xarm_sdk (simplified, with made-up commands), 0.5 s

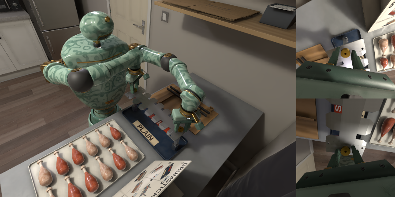R 307 115 186, 0 0 -100, 49 -87 0, 36. L 665 157 186, 0 0 -100, -45 -89 0, 36. Base. Camera 901 -226 754, -58 44 -68, 56 83 6
right.set_servo_cartesian([307.3, 115.2, 186.1, 179.8, -0.2, 29.4])
right.set_gripper_position(280)
left.set_servo_cartesian([665.0, 156.8, 186.1, 179.9, 0.0, -26.7])
left.set_gripper_position(280)
base.move(0.0, 0.0, 0.0)

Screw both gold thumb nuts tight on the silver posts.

right.set_servo_cartesian([307.0, 115.6, 186.4, 179.8, -0.1, 94.5])
left.set_servo_cartesian([666.1, 157.6, 185.6, 179.9, 0.1, 38.1])
base.move(0.1, -0.1, 0.0)
